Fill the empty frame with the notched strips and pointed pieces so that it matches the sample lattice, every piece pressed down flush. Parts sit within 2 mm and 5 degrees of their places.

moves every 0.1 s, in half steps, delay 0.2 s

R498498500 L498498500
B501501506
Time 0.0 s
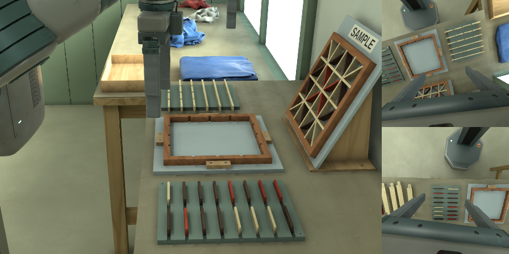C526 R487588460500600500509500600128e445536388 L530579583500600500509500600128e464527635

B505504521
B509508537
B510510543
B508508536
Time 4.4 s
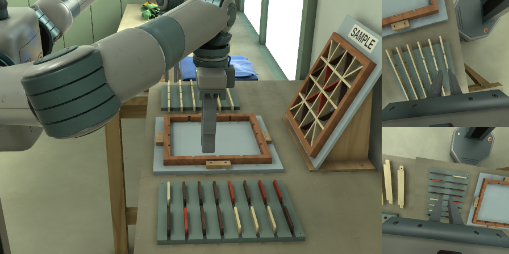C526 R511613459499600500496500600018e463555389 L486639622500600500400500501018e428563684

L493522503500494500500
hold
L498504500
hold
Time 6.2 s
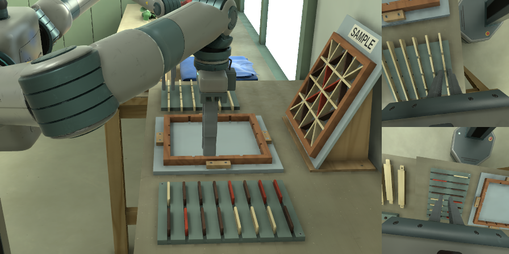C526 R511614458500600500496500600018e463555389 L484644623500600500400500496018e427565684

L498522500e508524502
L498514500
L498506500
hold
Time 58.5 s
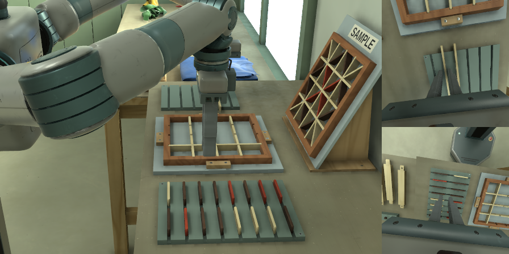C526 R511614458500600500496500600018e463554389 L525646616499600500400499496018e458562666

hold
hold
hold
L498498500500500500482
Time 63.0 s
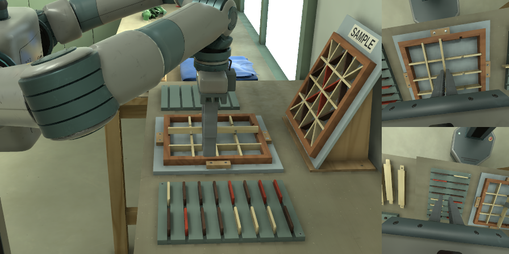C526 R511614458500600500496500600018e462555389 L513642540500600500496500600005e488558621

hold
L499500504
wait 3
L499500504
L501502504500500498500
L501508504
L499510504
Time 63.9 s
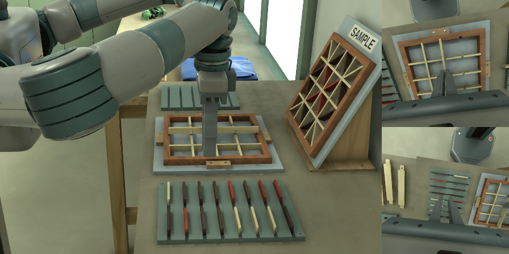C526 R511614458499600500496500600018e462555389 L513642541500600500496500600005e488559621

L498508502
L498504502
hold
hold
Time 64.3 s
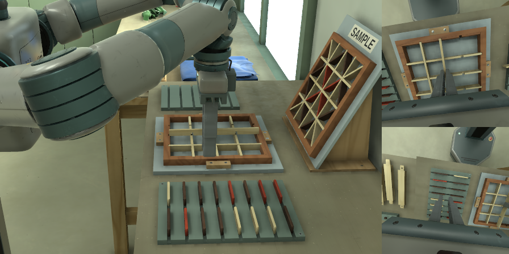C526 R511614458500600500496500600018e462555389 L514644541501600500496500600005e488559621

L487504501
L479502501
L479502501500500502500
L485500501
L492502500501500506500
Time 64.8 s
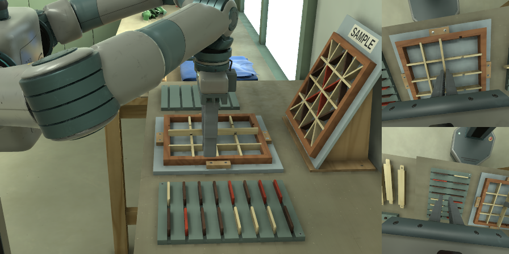C526 R511614458499600500496500600018e463555389 L513644541502600500496500600005e488559621

L496504501500500508500
L498510502
L500520502
L500526502
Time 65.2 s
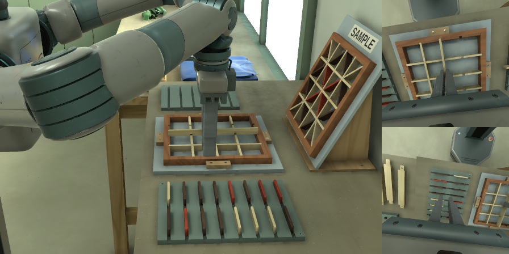C526 R511614458500600500496500600018e462555388 L513644541500600500496500600005e489560621

L498532502
L498530502e505514495
L498530502
L498526502
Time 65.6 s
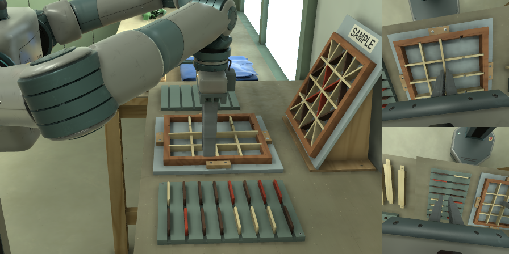C526 R511614458500600500496500600018e462555389 L513647541500600500496500600005e489562621

L498524502
hold
hold
L498512502
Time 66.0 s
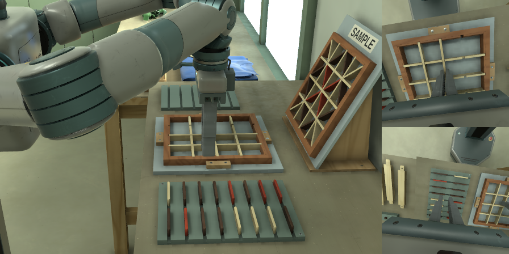C526 R510614458500600500496500600018e463555389 L513648541499600500496500600005e489562620

L498502502500500500513
L498500502
hold
hold
L495492503
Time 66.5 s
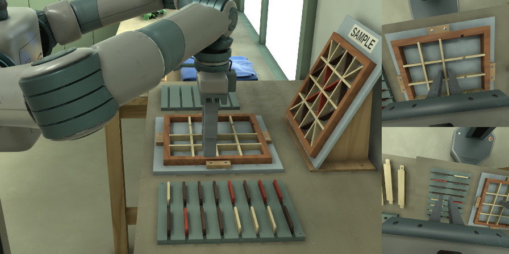C526 R511614458499600500496500600018e463555389 L513649541499600500496500600018e489562620

L498478502
L499462504
L500454510500494500500
L498456520500488500500
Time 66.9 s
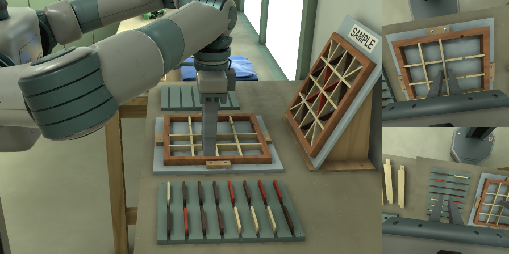C526 R511614458500600500496500600018e462555389 L513648541499600500496500600018e489562620

L498468534500478500500
L500476547500472500500
L499484559500464500500e477488546
L499490567500460500500e474490552
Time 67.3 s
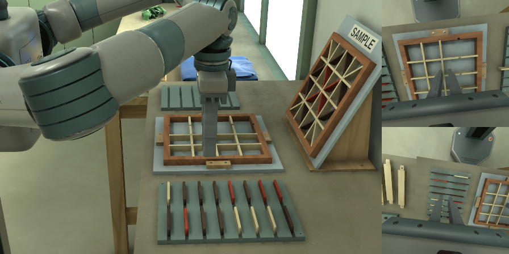C526 R511614458500600500496500600018e462555389 L513640544499600500490500599018e487558623

L498494571500456500500e471492555
L500496572500454500500e471498555
L500498572500454500500e469498555
L500500572500456500500
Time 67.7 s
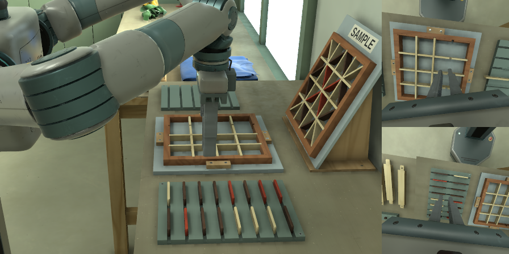C526 R511614458499600500496500600018e462555389 L513638554499600500467500594018e482555632

L500500572500456500500
L500498572500456500500
L500498572500454500500
L500498572502454500500
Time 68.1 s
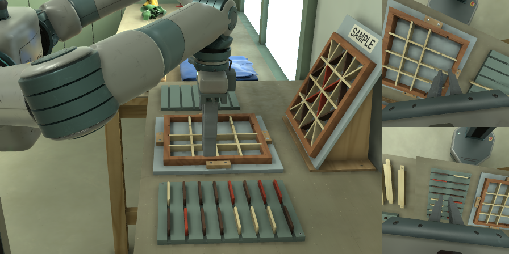C526 R511614458499600500496500600018e462555388 L514638568499600499440500580018e475555644

L500500572502456500500
L500500572502456498500e466500542
L500498574500456498500e462498543
L498498571500454498500
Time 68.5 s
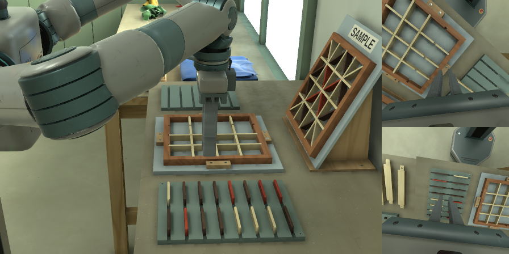C526 R511614458500600500496500600018e462555389 L514638579499600499423500563018e470556651

L498498571500454500500
L500498572500454500500
L500498572502456500500
L500500572502456500500
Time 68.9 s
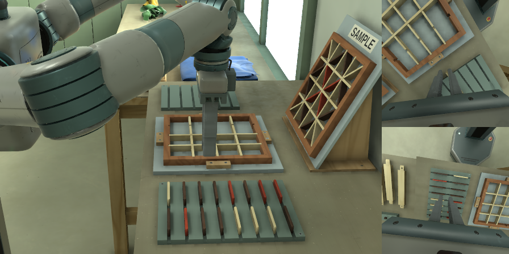C526 R511614458500600500496500600018e462555389 L514638593500600499407500537018e462556661

L500504566502458500500
L500510562500462500500
L499516551500468500500e479508520
L499522541502476500500
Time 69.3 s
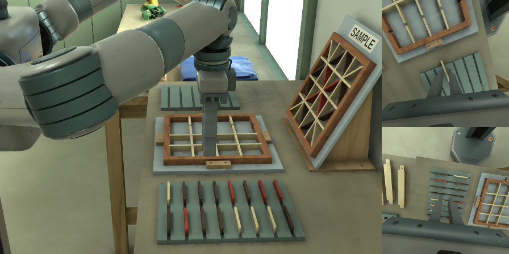C526 R511614458500600500496500600018e463555389 L515639604500600500401500515018e457558665

L498520526502484498500
L498520516502490498500
L498514508
L499508504500498500500
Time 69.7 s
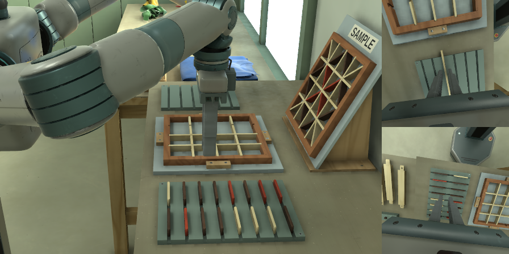C526 R511614458500600500496500600018e463555389 L515642612500600500400500498018e453559669

hold
L498500500
hold
hold
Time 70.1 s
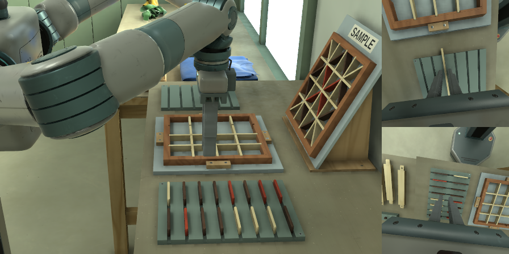C526 R511614458499600500496500600018e463555389 L515644613500600500400500496018e453560669

hold
hold
L498498498
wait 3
L497504512
L496512526
L496520534
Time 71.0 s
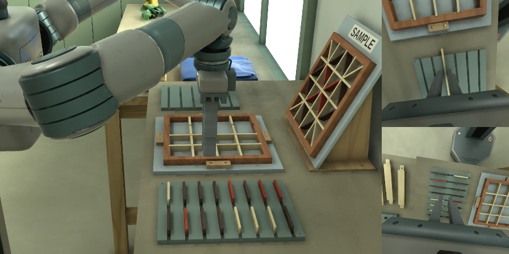C526 R511614458500600500496500600018e463555389 L515644612500600500400500496018e453561669

L496522534
L499518524
L498514516
hold
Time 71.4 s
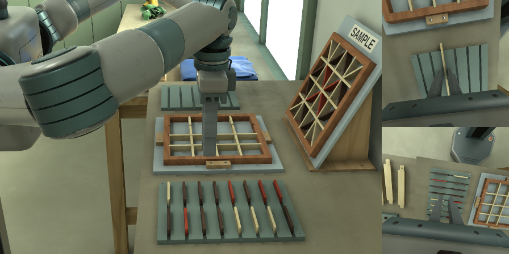C526 R511614458500600500496500600018e463555389 L515648618500600500400500496018e451563672

hold
hold
L498498500500500500482
hold
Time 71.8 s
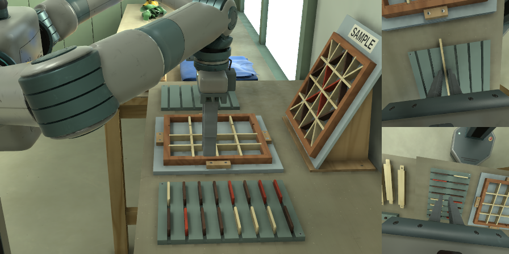C526 R511614458500600500496500600018e463555389 L515649619500600500400500496018e450564672

hold
hold
L498494500
L498478500
L498460500
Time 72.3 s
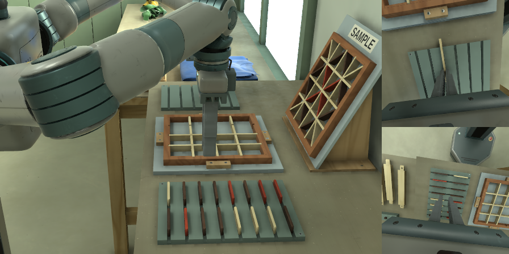C526 R511614458499600500496500600018e463555389 L515649619500600500400500496005e450564672

L498450491500504500500
L498452483500512500500
L496462470500520500500e514478483
L497472460500528500500e519480480
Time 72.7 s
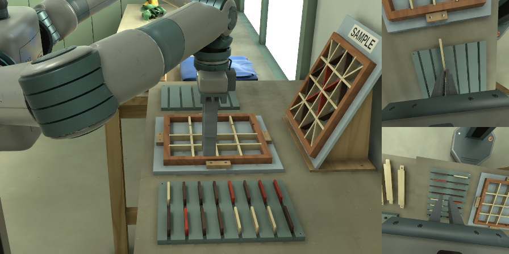C526 R511614458500600500496500600018e463555389 L515643618500600500400500497005e450562672

L495482448500536500500e526482475
L495488439500542500500
L496494438500544500500
L496496438500544500500
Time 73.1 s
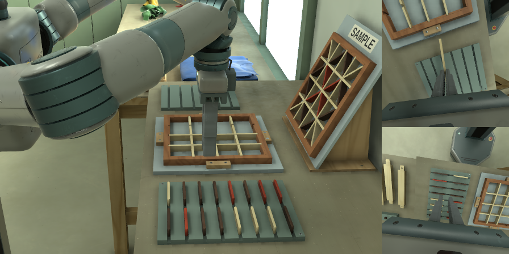C526 R511614458499600500496500600018e463555389 L514639611500600500401500515005e452559669

L496498438498544500500
L496498436498546500500
L496498436498546500500
L496498436500546500500e537492461
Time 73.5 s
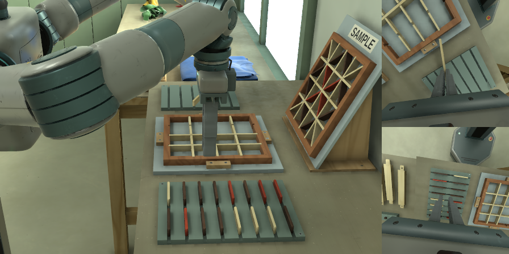C526 R511614458499600500496500600018e463555389 L514638601500600500409500540005e458557664

L496498438500544500500
L496498438500544500500
L496498438498544500500
L496498438498546500500
